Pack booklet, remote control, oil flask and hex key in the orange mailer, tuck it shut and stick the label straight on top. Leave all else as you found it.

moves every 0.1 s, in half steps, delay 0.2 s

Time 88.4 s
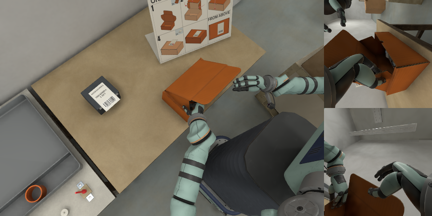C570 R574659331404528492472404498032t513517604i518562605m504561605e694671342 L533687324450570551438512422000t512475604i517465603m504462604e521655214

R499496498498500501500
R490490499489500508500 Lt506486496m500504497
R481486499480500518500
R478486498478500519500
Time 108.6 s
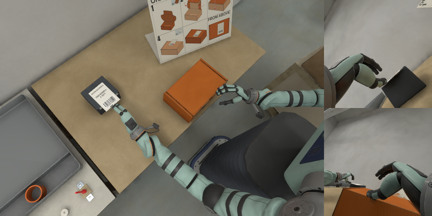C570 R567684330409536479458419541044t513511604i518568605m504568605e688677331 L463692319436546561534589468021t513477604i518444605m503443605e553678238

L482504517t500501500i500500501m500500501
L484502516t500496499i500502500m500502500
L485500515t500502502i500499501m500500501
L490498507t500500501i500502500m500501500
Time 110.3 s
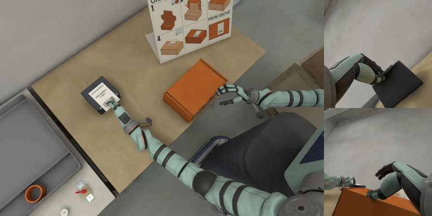C570 R567684330409536479458419541044t513511604i518568605m504568605e689677331 L456696325435547561534588468002t513468605i518454606m503454606e545673248

Lt502486494
Lt501488495m501508496
hold
hold
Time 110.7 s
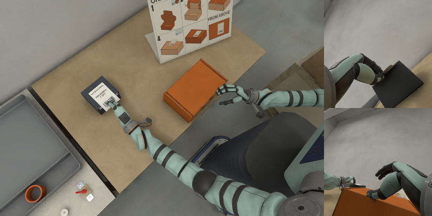C570 R567684330409536479458419541044t513511604i518568605m504568605e688677331 L456696326435546561534589468000t513465603i517455605m504454606e544672248

L512492489
L522484481
R504496498 L529472473
L529460473
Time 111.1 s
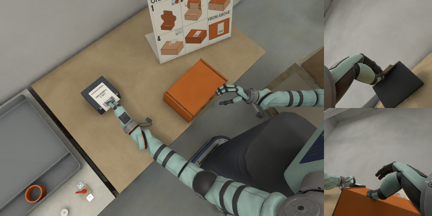C570 R567684330409536479458419541044t513511604i518568605m504568605e689677331 L457695325435547560534588468000t513465603i517456605m504455605e547675245

L526448477m500504498
L522438481
L522432486
L526432488502502499500
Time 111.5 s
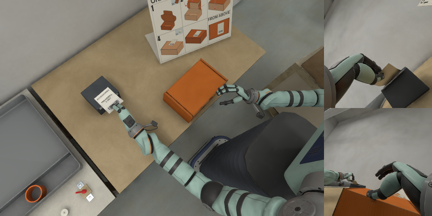C570 R568683330409536479458419541044t513511604i518568605m504568605e689677331 L463686319436547560534588468000t513465603i517457604m504457605e553678236

L542440498502506499500
L559450509501510502500
L576466523501516502500
L586480533501520502500
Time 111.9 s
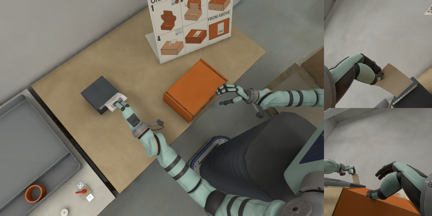C570 R567684330409536479458419541044t513511604i518568605m504568605e689677331 L469674318437548562534588467000t513465603i517457604m504457605e555679231

L590488536500520500500
L592490536500520500500
L592488536501522502500
L592488535501522502500
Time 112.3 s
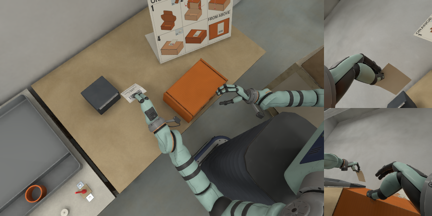C570 R567684330409536479458419541044t513511604i518568605m504568605e689677331 L487669324445547569530588463000t513465603i517457604m504457605e559681227

L592488535500522500500
L591488537502522499500
L591490537502522499500
L592488536500520500500
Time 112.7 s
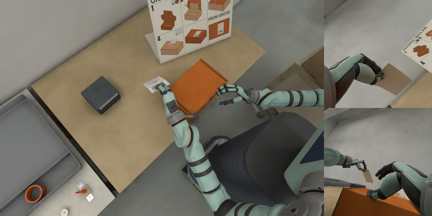C570 R567684330409536479458419541044t513511604i518568605m504568605e689677331 L510666334458547577522588459000t513465603i517457604m504457605e564682225

L589488534500520500500
L580490530500520500500
L561490524500514500500
L540492515500510500500
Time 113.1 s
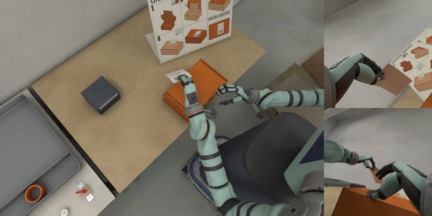C570 R568684330409536479458419541044t513511604i518568605m504568605e689677331 L528665341468547582517588456000t513465603i517457604m504457605e566682227

L522494506
hold
hold
hold
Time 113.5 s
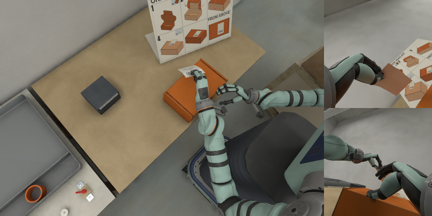C570 R568684330409536479458419541044t513511604i518568605m504568605e689677331 L538664345474547584514588455000t513465603i517457604m504457605e567682229

B500497503
B499488512
L503498501 B498476525
B497465539
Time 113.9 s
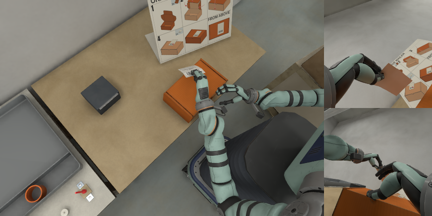C570 R567684330409536479458419541044t513511604i518568605m504568605e689677332 L538664345474547584514588455000t513465603i517457604m504457605e567682229

B497455550
B497447558
B497441564
B497438568
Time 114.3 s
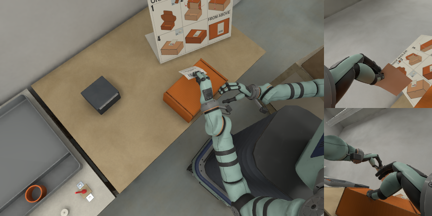C570 R573683333413536467453419535044t513511604i518568605m504568605e693677355 L541664344463547580520588457000t513465603i517457604m504457605e589682234

B497438568
B497439565
B497444561
B497452553
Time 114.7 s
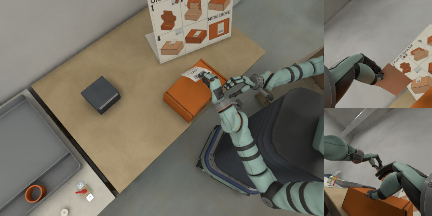C570 R578683338420536451447419526044t513511604i518568605m504568605e692677378 L546664343449547572527588462000t513465603i517457604m504457605e609682242

B497460543
B497471531
B498484518
hold
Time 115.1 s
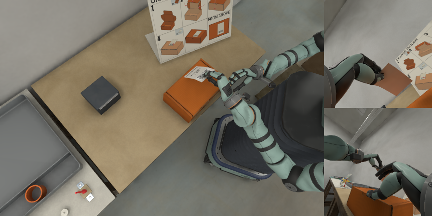C570 R583684345429536439444419517044t513511604i518568605m504568605e689677401 L550664344438547563533588466000t513465603i517457604m504457605e629682253

hold
hold
hold
hold
